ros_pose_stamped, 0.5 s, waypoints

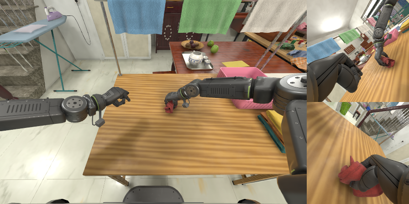R 552 -96 795, 0 0 -100, 49 87 0, 17, tips 13 19 105, 18 48 106, 3 48 105, -10 42 103, -24 43 92. L 477 116 932, 41 -42 -81, -57 57 -59, 0, tips 17 -37 68, 15 -41 105, 5 -37 62, -9 -34 56, -19 -32 50. Base. Head 0 48. Camera 132 1 1305, 67 0 -75, 0 -100 0
right_pose: {position: {x: 0.5524, y: -0.0960, z: 0.7954}, orientation: {x: 0.254, y: 0.967, z: 0.000, w: 0.002}}
right_gripper: {position: 0.0169}
right_thumb: {thumb_x: 0.0128, thumb_y: 0.0187, thumb_z: 0.1047}
right_index: {index_x: 0.0180, index_y: 0.0481, index_z: 0.1060}
right_middle: {middle_x: 0.0034, middle_y: 0.0483, middle_z: 0.1054}
right_ring: {ring_x: -0.0104, ring_y: 0.0422, ring_z: 0.1031}
right_little: {little_x: -0.0236, little_y: 0.0430, little_z: 0.0921}
left_pose: {position: {x: 0.4768, y: 0.1157, z: 0.9316}, orientation: {x: -0.364, y: 0.878, z: -0.289, w: 0.116}}
left_gripper: {position: 0.0000}
left_thumb: {thumb_x: 0.0174, thumb_y: -0.0375, thumb_z: 0.0675}
left_index: {index_x: 0.0146, index_y: -0.0406, index_z: 0.1048}
left_middle: {middle_x: 0.0047, middle_y: -0.0369, middle_z: 0.0625}
left_ring: {ring_x: -0.0086, ring_y: -0.0339, ring_z: 0.0559}
left_little: {little_x: -0.0187, little_y: -0.0323, little_z: 0.0499}
base: {forward: 0.0000, left: 0.0000, turn_left: 0.000}
head: {pan: 0.001, tilt: 0.839}

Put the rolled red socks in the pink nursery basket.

right_pose: {position: {x: 0.5527, y: -0.0993, z: 0.8267}, orientation: {x: 0.254, y: 0.967, z: 0.000, w: 0.002}}
right_gripper: {position: 0.0020}
right_thumb: {thumb_x: 0.0127, thumb_y: 0.0232, thumb_z: 0.1039}
right_index: {index_x: 0.0177, index_y: 0.0459, index_z: 0.1057}
right_middle: {middle_x: 0.0034, middle_y: 0.0481, middle_z: 0.1051}
right_ring: {ring_x: -0.0105, ring_y: 0.0413, ring_z: 0.1021}
right_little: {little_x: -0.0234, little_y: 0.0432, little_z: 0.0921}
left_pose: {position: {x: 0.4767, y: 0.1156, z: 0.9316}, orientation: {x: -0.358, y: 0.880, z: -0.289, w: 0.116}}
left_thumb: {thumb_x: 0.0173, thumb_y: -0.0374, thumb_z: 0.0675}
left_index: {index_x: 0.0146, index_y: -0.0406, index_z: 0.1050}
left_middle: {middle_x: 0.0048, middle_y: -0.0366, middle_z: 0.0630}
left_ring: {ring_x: -0.0087, ring_y: -0.0331, ring_z: 0.0563}
left_little: {little_x: -0.0192, little_y: -0.0323, little_z: 0.0507}
base: {forward: -0.0005, left: -0.0001, turn_left: 0.000}
